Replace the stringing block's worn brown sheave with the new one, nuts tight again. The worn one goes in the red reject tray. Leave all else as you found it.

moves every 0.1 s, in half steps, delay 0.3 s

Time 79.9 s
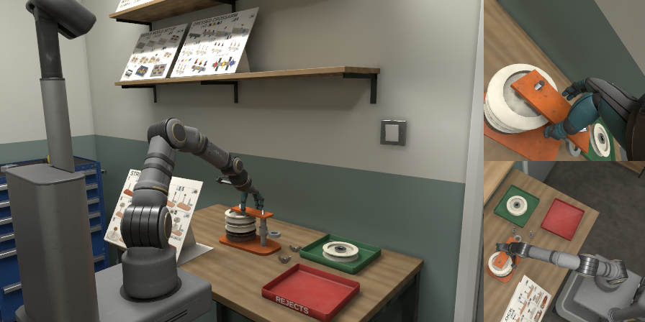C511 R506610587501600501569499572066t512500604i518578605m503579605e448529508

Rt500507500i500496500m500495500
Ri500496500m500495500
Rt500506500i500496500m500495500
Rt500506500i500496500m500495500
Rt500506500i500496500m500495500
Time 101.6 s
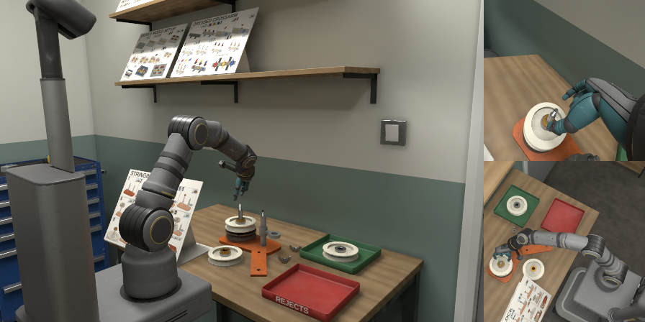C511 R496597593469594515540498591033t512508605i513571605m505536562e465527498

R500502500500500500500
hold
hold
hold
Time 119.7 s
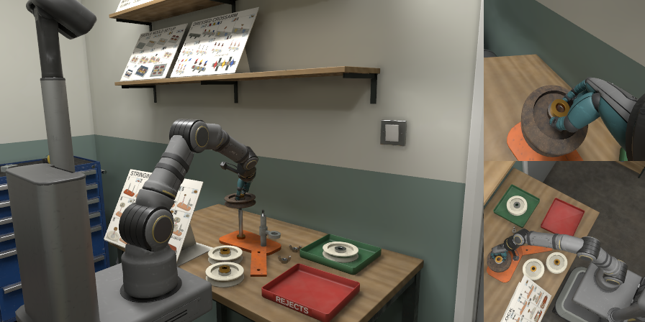C511 R497596596470594516542498591020t513515604i512559605m505538552e463528501

R562474372500528500500
R566490365500528500500
R568496362499528502500t503520495i503480494
R569500360499526502500
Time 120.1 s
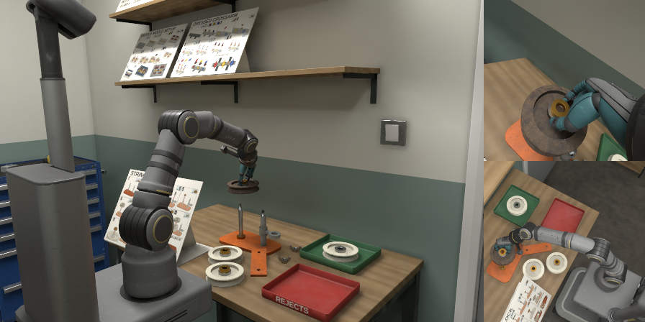C511 R501582587472594520552498585020t513515604i512559605m505538552e458521492

R569504360499526502500
R568510362500526500500
R567520363500528500500
R564532366500528500500
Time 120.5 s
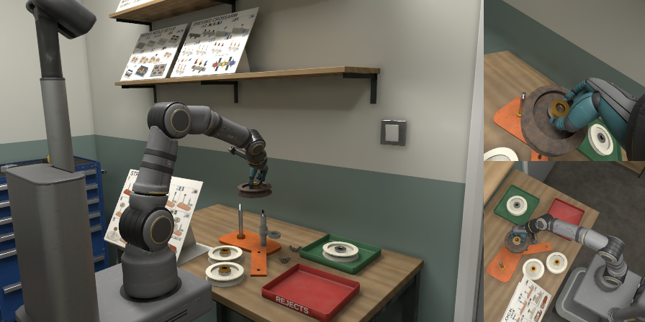C511 R511581567475594524564498577020t513515604i512559605m505538552e455516481

R563546371497528500500
R561558374497528500500
R560568378497526500500
R558574380500526500500
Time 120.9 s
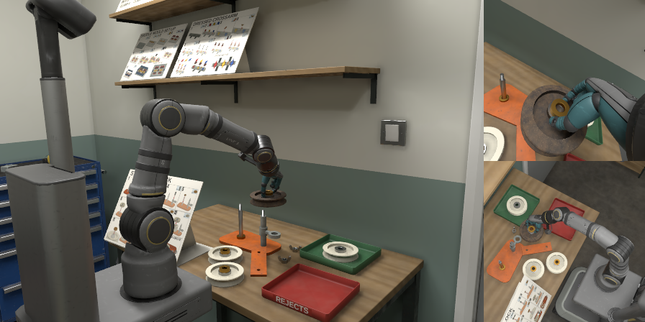C511 R522584546479594528574497567020t514515604i512559605m505538552e452514474

R558578380500528500500
R558578380500528500500
R557578381500528500500
R556578383500528500500
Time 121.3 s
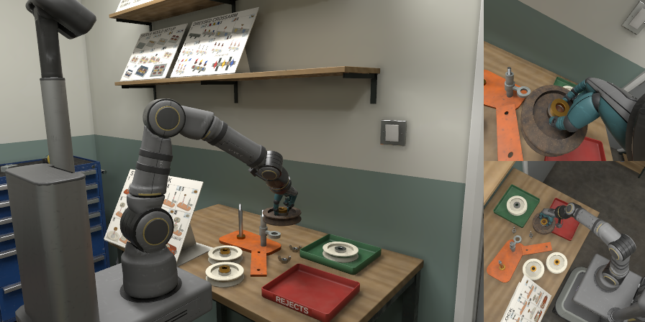C511 R531594528482594530583498556020t514515604i512559605m505538552e454514472

R552580390498526499500
R546580401498526499500
R535578423497522500500
R525574445499518502500
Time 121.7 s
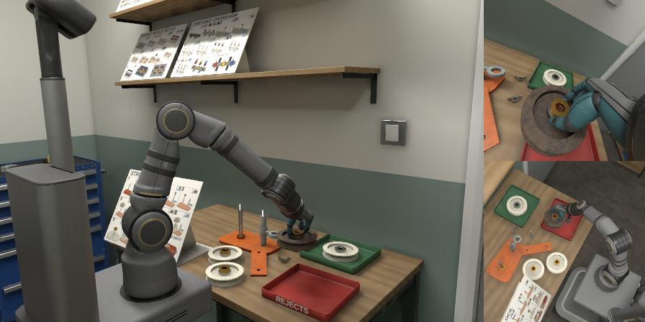C511 R539604512486594532589498545020t514515604i512559605m505538552e461516473

R516562469500514500500e544526513
R508548484
R502530494
R500514497
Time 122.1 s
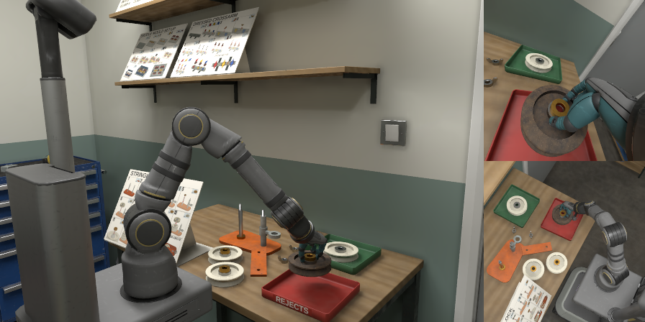C511 R546618497491594533595498532020t514515604i512559605m505538552e471521474

hold
hold
hold
hold
